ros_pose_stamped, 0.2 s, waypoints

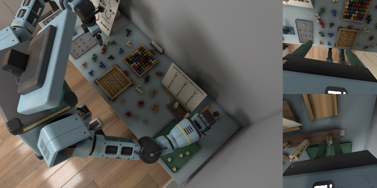R 571 -493 67, 0 0 -100, 17 -98 0, 23. L 382 193 292, 0 0 -100, 0 -100 0, 110. Base. Camera 215 -527 1310, 17 29 -94, 82 -57 -3
right_pose: {position: {x: 0.5706, y: -0.4930, z: 0.0667}, orientation: {x: 0.996, y: 0.088, z: 0.000, w: 0.001}}
right_gripper: {position: 0.0230}
left_pose: {position: {x: 0.3816, y: 0.1929, z: 0.2920}, orientation: {x: -1.000, y: -0.001, z: 0.000, w: 0.000}}
left_gripper: {position: 0.1100}
base: {forward: 0.0000, left: 0.0000, turn_left: 0.000}

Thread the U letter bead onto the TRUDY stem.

right_pose: {position: {x: 0.5703, y: -0.4927, z: 0.0677}, orientation: {x: 0.996, y: 0.088, z: 0.000, w: 0.001}}
right_gripper: {position: 0.0300}
left_pose: {position: {x: 0.3814, y: 0.1928, z: 0.2920}, orientation: {x: -1.000, y: -0.001, z: 0.000, w: 0.000}}
base: {forward: 0.0002, left: -0.0001, turn_left: 0.000}
